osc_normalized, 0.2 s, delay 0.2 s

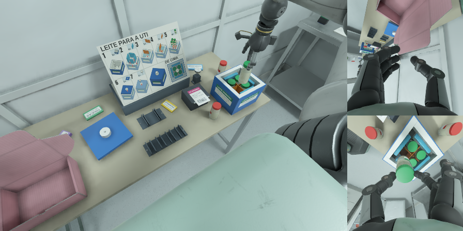R 473 -662 289, 2 -3 -100, 71 -70 4, 37, tips 0 -28 145, 23 80 144, 0 26 146, -23 85 142. L 460 442 413, 44 -56 -70, 79 62 0, 24, tips 0 21 145, 23 -20 147, 0 -20 147, -23 -20 147. Base. Camera 115 -39 786, 48 -30 -82, -53 -85 0

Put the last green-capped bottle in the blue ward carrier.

[-0.002, 0.001, 0.002, 0.000, 0.000, 0.000, 0.65, 0.000, 0.000, 0.000, 0.000, 0.000, 0.000, 0.000, 0.000, 0.000, 0.000, 0.000, 0.000, -0.003, 0.001, 0.001, 0.000, 0.000, 0.000, 0.63, 0.000, 0.000, 0.000, 0.000, 0.000, 0.000, 0.000, 0.000, 0.000, 0.000, 0.000, 0.000, 0.000, 0.000, 0.000]
